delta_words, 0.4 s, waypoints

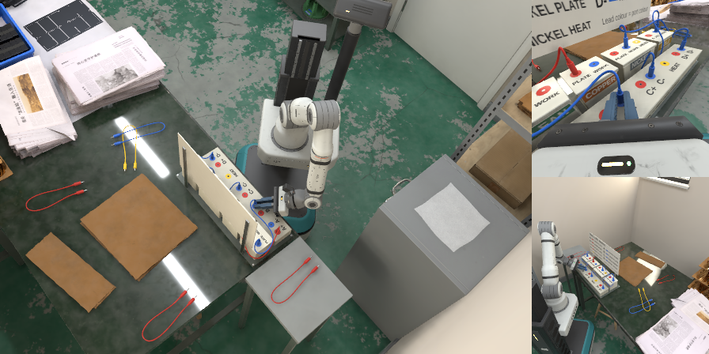R 157 1819 902, -91 41 3, 3 1 100, 11. Base. Camera 1888, 9 87 49, 99 -10 0

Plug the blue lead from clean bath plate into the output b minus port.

R right 0 open 15 B500500500
